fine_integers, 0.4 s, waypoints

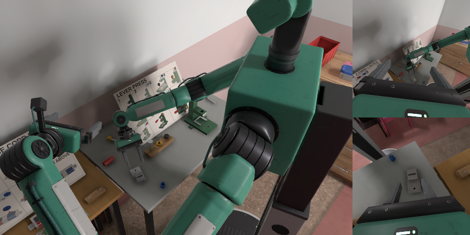R 533 61 74, -47 34 -81, 59 81 -1, 54. L 500 331 570, 26 -88 -39, -97 -24 -10, 110. Base. Camera 40 710 1081, 30 -67 -68, -91 -42 1
53295,6076,7388,-7857,-24120,-2459,5432,49972,33101,56964,16974,-14159,12115,11000,0,0,0

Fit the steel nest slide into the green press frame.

52878,6937,7505,-7927,-24038,-2551,5432,50009,33047,56966,16982,-14173,12118,11000,-15,18,5
